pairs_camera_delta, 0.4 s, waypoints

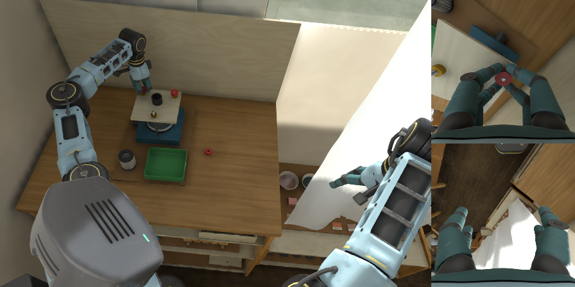R 310 129 633, -5 57 82, -51 -72 46, 112, tips 19 -66 131, 19 66 131, -19 66 131, -19 -66 131. L -284 -211 1160, -5 57 82, -47 -74 48, 4, tips 18 12 131, 19 -8 132, -19 -9 132, -19 9 132. Base. Camera 1052, 5 -56 -82

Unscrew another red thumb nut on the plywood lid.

R: position x=+0 y=+0 z=+0 rotation rx=+0.1 ry=+0.0 rz=+0.0 | L: position x=+0 y=+0 z=+1 rotation rx=+3.4 ry=-35.9 rz=-52.1 grip=-4 thumb thumb_x=+0 thumb_y=-23 thumb_z=-13 index index_x=+0 index_y=+32 index_z=-23 middle middle_x=+0 middle_y=+33 middle_z=-22 ring ring_x=+0 ring_y=-33 ring_z=-23 | base forward=+0 left=+0 turn_left=+0.0
